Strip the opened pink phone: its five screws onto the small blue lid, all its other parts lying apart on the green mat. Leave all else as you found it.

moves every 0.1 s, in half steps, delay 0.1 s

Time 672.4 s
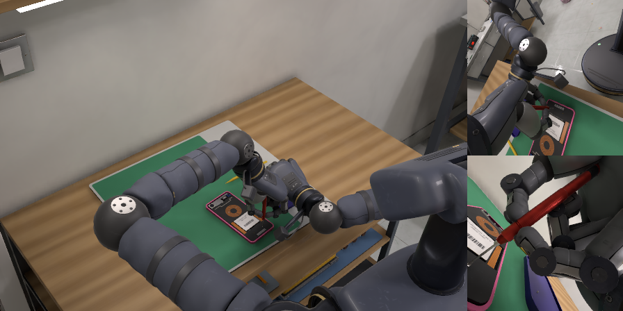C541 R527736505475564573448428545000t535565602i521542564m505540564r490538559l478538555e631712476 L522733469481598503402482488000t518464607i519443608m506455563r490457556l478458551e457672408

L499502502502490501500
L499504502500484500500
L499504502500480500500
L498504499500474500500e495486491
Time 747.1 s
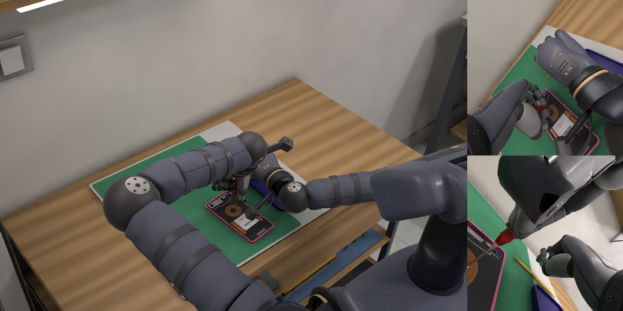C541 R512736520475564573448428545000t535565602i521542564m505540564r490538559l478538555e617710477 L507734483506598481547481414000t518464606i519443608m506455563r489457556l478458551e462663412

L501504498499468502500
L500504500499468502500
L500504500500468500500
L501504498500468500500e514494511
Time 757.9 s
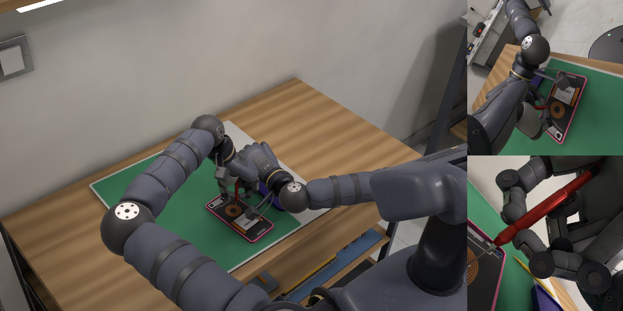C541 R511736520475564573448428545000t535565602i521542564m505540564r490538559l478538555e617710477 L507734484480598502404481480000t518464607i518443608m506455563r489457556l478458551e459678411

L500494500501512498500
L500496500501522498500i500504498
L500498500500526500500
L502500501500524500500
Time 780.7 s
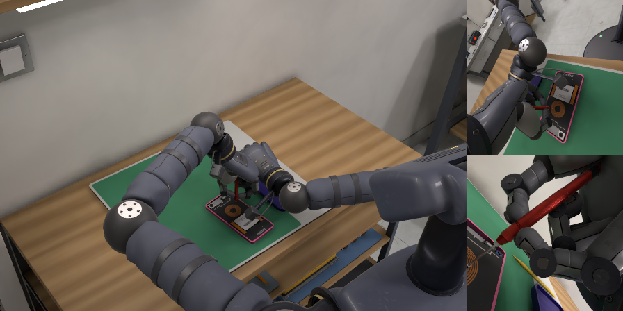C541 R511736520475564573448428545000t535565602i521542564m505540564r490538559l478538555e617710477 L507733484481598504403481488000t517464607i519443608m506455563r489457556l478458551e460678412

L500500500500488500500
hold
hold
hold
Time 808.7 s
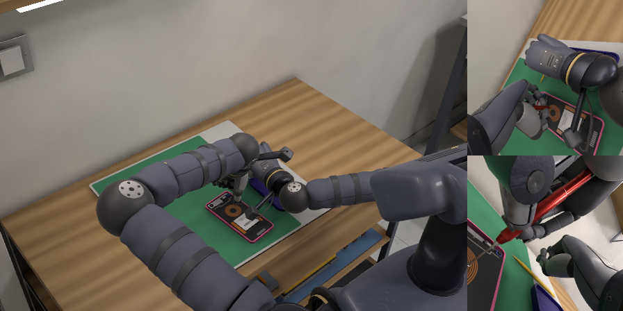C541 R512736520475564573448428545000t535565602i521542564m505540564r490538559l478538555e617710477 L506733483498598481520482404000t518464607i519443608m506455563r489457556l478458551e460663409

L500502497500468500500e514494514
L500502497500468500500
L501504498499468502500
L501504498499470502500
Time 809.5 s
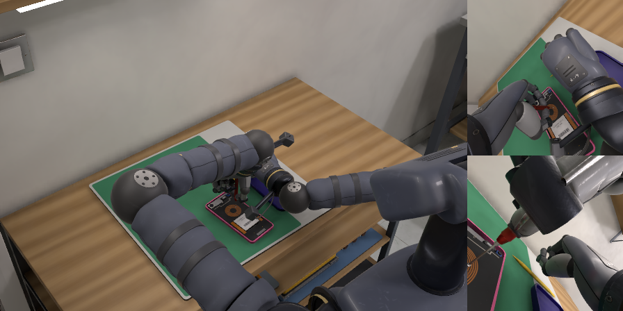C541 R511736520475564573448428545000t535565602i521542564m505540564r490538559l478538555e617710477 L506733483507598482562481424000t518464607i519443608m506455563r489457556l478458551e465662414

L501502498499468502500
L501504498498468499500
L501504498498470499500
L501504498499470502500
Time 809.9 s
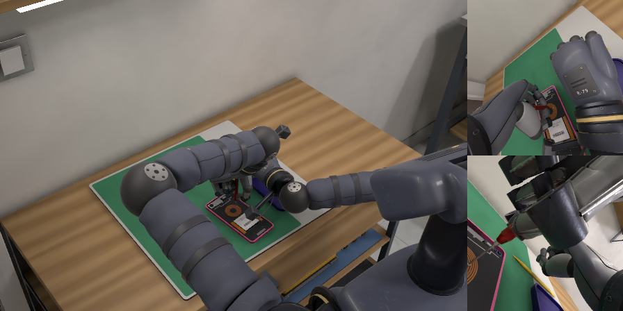C541 R512736520475564573448428545000t535565602i521542564m505540564r490538559l478538555e617710477 L507733483511598484579481441000t518464607i519443608m506455563r489457556l478458551e468661417

L501504498499468502500
L501504498498468499500
L501504498498468499500
L501504498500468500500
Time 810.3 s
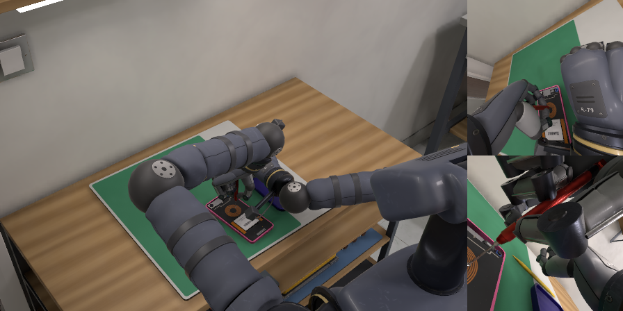C541 R512736520475564573448428545000t535565602i521542564m505540564r490538559l478538555e617710477 L507733483514598487590481461000t518464607i519443608m506455563r489457556l478458551e471662420

L501504498500468500500
L501504498497470500500e517498511
L500504500498470499500
L500502500498468499500
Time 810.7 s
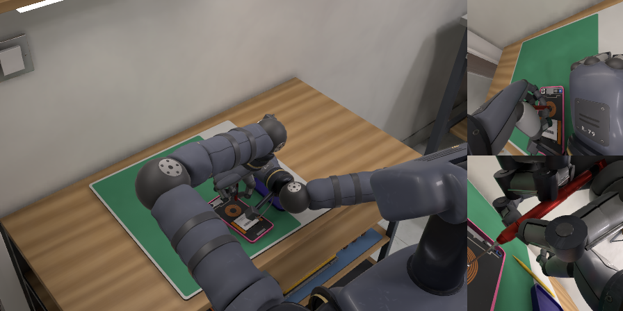C541 R512736520475564573448428545000t535565602i521542564m505540564r490538559l478538555e617710477 L507734483517598490597481483000t518464607i519443608m506455563r489457556l478458551e474662422

L501502498498468499500
L501504498500468500500
L501504498499468502500
L503504500497470500500
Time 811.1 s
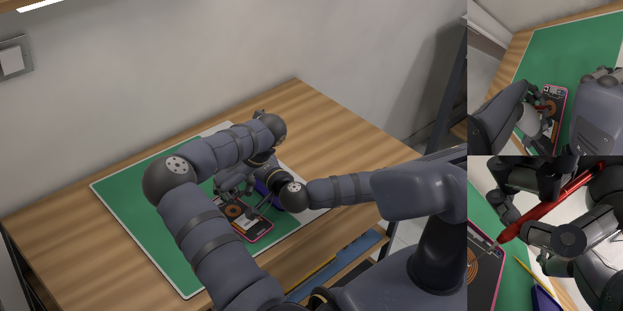C541 R511736520475564573448428545000t535565602i521542564m505540564r490538559l478538555e617710477 L507733483519598495598481507000t518464607i519443608m506455563r489457556l478458551e476663424

L502504501498476499500
L500504500500484500500
L501504498500492500500
hold
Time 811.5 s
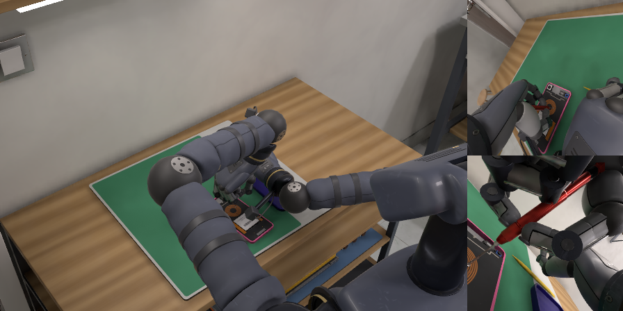C541 R512736520475564573448428545000t535565602i521542564m505540564r490538559l478538555e617710477 L508733483519598498595482525000t518464607i519443608m506455563r489457556l478458551e478665426

hold
hold
hold
hold
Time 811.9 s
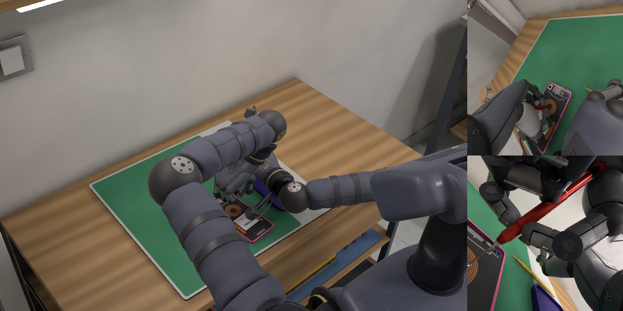C541 R512736520475564573448428545000t535565602i521542564m505540564r490538559l478538555e617710477 L508733483519598499595482526000t518464607i519443608m506455563r489457556l478458551e478665426

L500500500
L500496500498504499500
L500494500498514499500
L498492499500530500500t499494496i500504498
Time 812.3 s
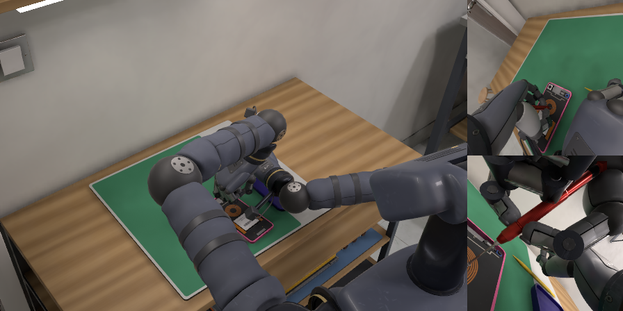C541 R511736520475564573448428545000t535565602i521542564m505540564r490538559l478538555e617710477 L508733483520598498595481525000t518464607i519443608m506455563r489457556l478458551e478665426

L497494500500552500500e483486486
L497494500500572500500
L499498502500586500500e469486474
L499498502501594498500t500493496
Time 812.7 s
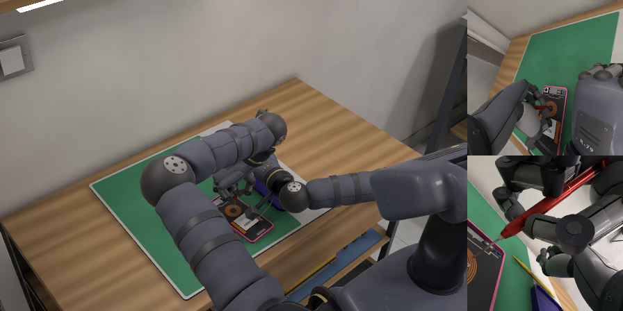C541 R512736520475564573448428545000t535565602i521542564m505540564r490538559l478538555e617710477 L507732483518598491598481489000t517464607i518443608m506455563r489457556l478458551e475662423

L499498502501596498500t500492496i501505498
L499500502500598500500i501506497e458496460
L500500503500598500500t500492495
L500498503500598500500
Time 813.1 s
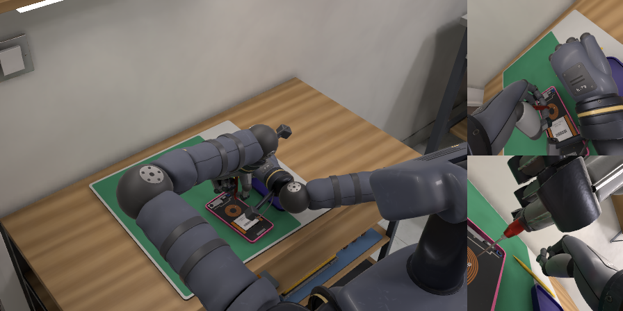C541 R511736520475564573448428545000t535565602i521542564m505540564r490538559l478538555e617710477 L506732483507598481566481427000t517464607i518443608m506455563r489457556l478458551e466661415

L500500503500598500500e464516465
L502500501500598500500
L502500501500596500500
L502500501500594500500e481522482
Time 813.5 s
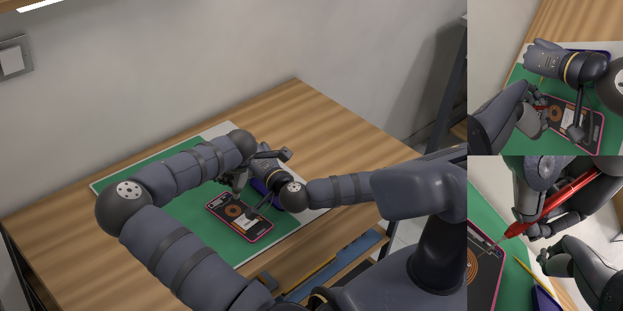C541 R511736520475564573448428545000t535565602i521542564m505540564r490538559l478538555e617710477 L506732483492598481499481402000t517464606i518443608m506455563r489457556l478458551e458664408

L502500501500594500500
L502500501501594498500
L502502501500596500500
L500502500500598500500
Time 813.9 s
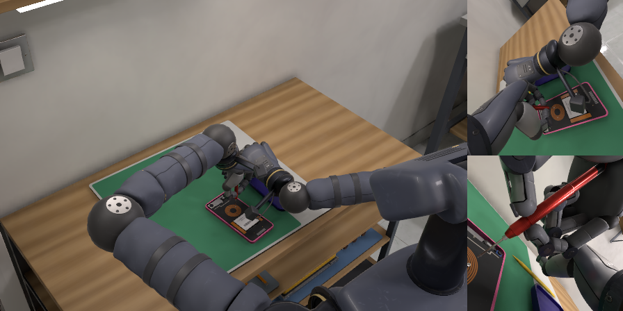C541 R511736520475564573448428545000t535565602i521542564m505540564r490538559l478538555e617710477 L506732484482598490436481426000t517464606i518443608m506455563r489457556l478458551e456670406

L503502500500590500500e518524525
L503502500500576500500
L503502500500558500500t500493496i501505498
L501502498500540500500t500494497i501504499
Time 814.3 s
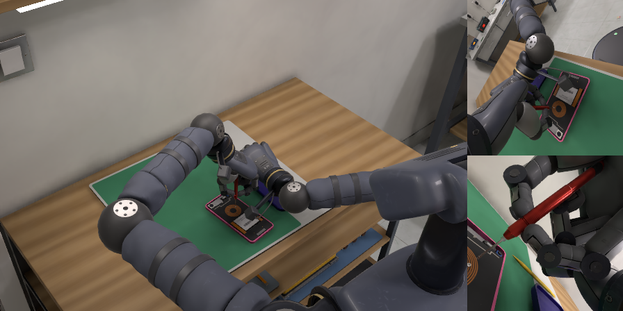C541 R511736520475564573448428545000t535565602i521542564m505540564r490538559l478538555e617710477 L506732485480598503404481481000t517464606i518443608m506455563r489457556l478458551e459676411

L500502497500520500500i501504498
L500500500500504500500
L500500500500494500500
L500502500500490500500
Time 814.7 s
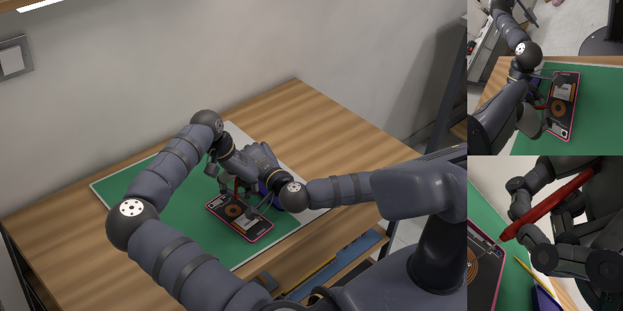C541 R511736520475564573448428545000t535565602i521542564m505540564r490538559l478538555e617710477 L507733485482598507402482498000t517464607i519443608m506455563r489457556l478458551e461678413

L500502500502488501500
L500500500502488501500
L500500500500486500500
L500502500500486500500
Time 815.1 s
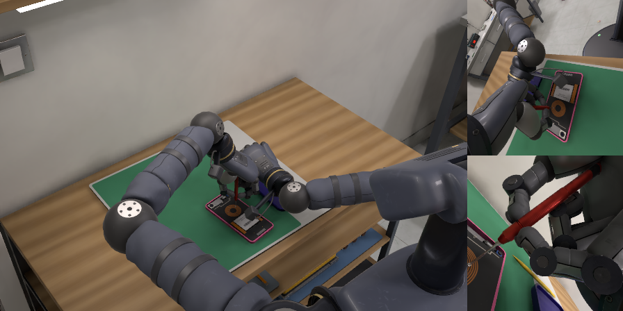C541 R511736520475564573448428545000t535565602i521542564m505540564r490538559l478538555e617710477 L507733485481598506402481490000t517464607i519443608m506455563r489457556l478458551e460678412

L498502499500488500500
L498500499500490500500
L500500500500492500500
hold
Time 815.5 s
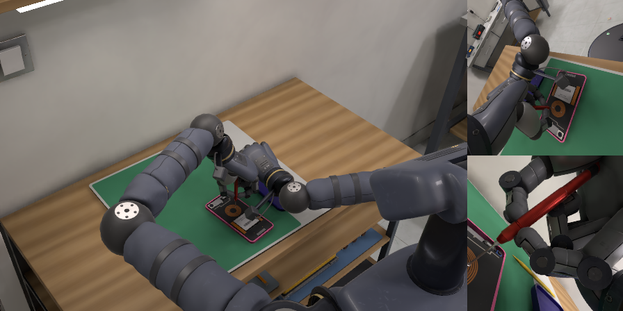C541 R511736520475564573448428545000t535565602i521542564m505540564r490538559l478538555e617710477 L507733484480598504404481481000t517464607i519443608m506455563r489457556l478458551e459678411

hold
L500502500500496500500e500492500
L500502500500492500500
L500504500500486500500
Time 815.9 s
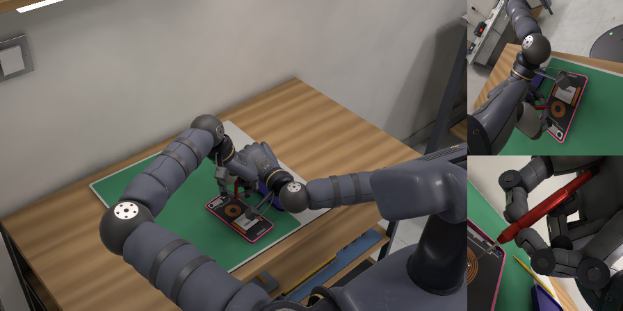C541 R511736520475564573448428545000t535565602i521542564m505540564r490538559l478538555e617710477 L507733485480598503404481478000t517464607i519443608m506455563r489457556l478458551e459677410

L498504499500480500500
L497504500500474500500t500493496
L497504500500470500500t500492496i500505498
L498504499500468500500i501506498
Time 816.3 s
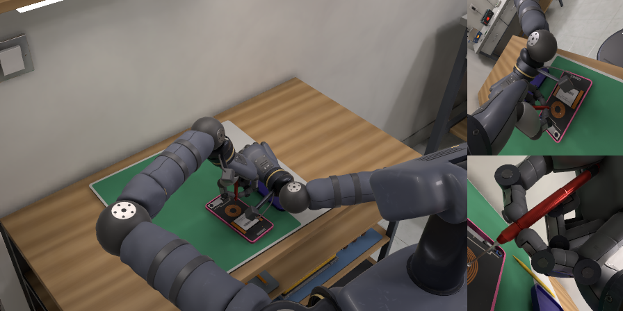C541 R511736520475564573448428545000t535565602i521542564m505540564r490538559l478538555e617710477 L506733484480598500408481465000t517464607i519443608m506455563r489457556l478458551e458676409

L498504499500468500500
L497504500500470500500
L497504500500470500500e498482496
L498504499500468500500
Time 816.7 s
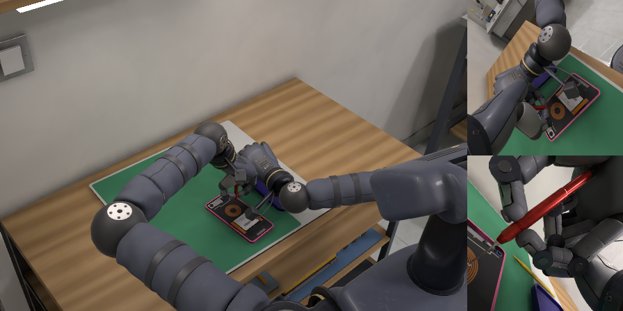C541 R512736520475564573448428545000t535565602i521542564m505540564r490538559l478538555e617710477 L506733484481598496419482445000t517464607i519443608m506455563r489457556l478458551e456674407

L498504499500468500500
L498504499499468502500
L498504499499468502500
L498504499500470500500
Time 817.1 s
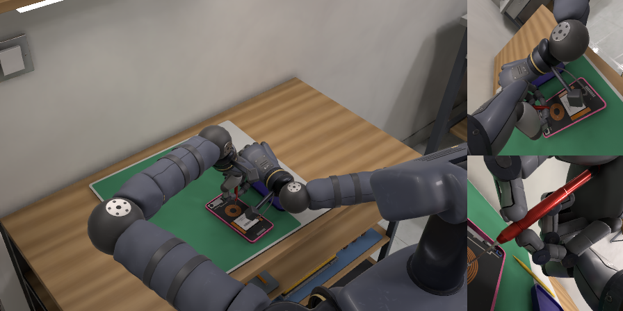C541 R511736520475564573448428545000t535565602i521542564m505540564r490538559l478538555e617710477 L506733484482598491434481427000t517464607i519443608m506455563r489457556l478458551e456670406

L498504499500470500500
L498504499500468500500
L498504499500468500500
L498504499499468502500e506486505
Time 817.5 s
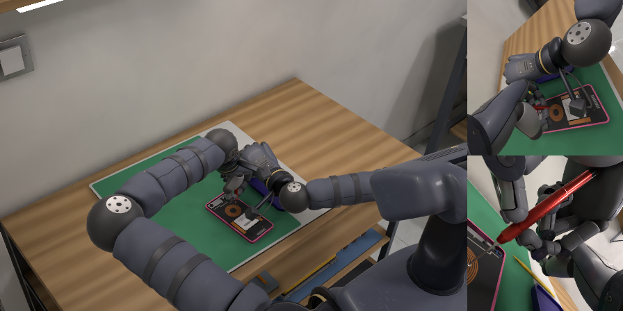C541 R511736520475564573448428545000t535565602i521542564m505540564r490538559l478538555e617710477 L506733484485598488453482414000t517464607i519443608m506455563r489457556l478458551e456668405

L498504499499468502500
L498504499500470500500
L498504499500470500500
L498504499498468499500
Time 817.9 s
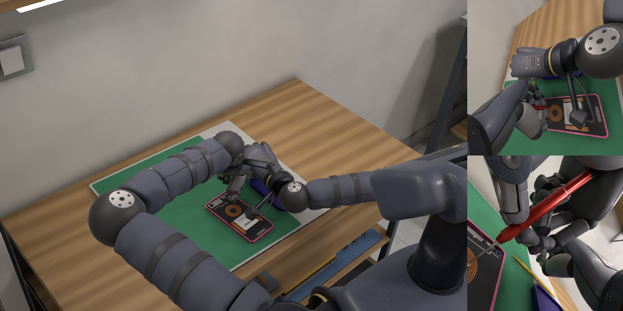C541 R512736520475564573448428545000t535565602i521542564m505540564r490538559l478538555e617710477 L506733484488598484474482405000t517464607i519443608m506455563r489457556l478458551e457666406

L498504499497468500500e509488508
L498504499499476502500
L500504497499484502500
L498504499500492500500
